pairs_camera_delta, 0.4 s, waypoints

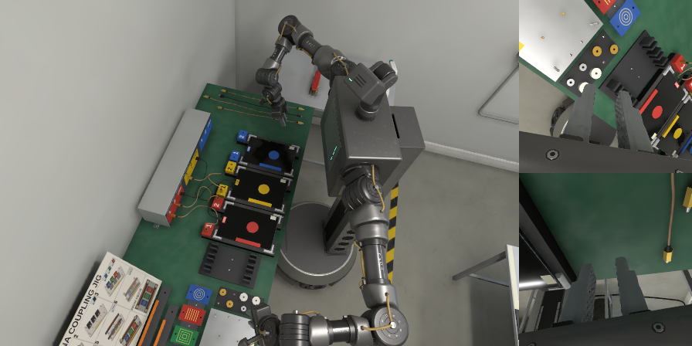R 126 -260 1777, 32 61 72, 23 -79 57, 22. L -27 463 1110, -40 15 91, -21 -98 8, 22. Base. Camera 1475, 5 -51 -86

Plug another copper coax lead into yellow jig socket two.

R: position x=+90 y=-38 z=+65 rotation rx=+2.3 ry=+6.7 rz=-6.8 | L: position x=+0 y=+0 z=+0 | base forward=+0 left=+0 turn_left=+0.0
